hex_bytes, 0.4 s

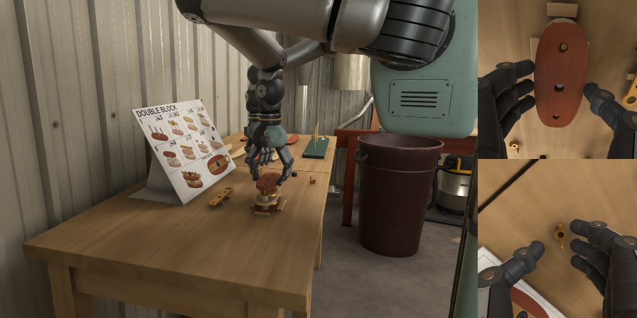R 68 313 1218, 3 100 -3, 66 -4 -75, 28, tips 0 -23 145, 23 22 147, 0 22 146, -23 22 146. L 83 276 901, 1 100 1, -95 1 32, 55, tips 0 39 145, 23 -33 146, 0 -34 147, -23 -33 147. Base. Camera 361, 0 24 97, 100 0 0

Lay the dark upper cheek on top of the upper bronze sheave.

800800800800800800C7F8008008008008008008008008008008008008097FE8BF800800800AF6800800800800800800800800800800800800800800800
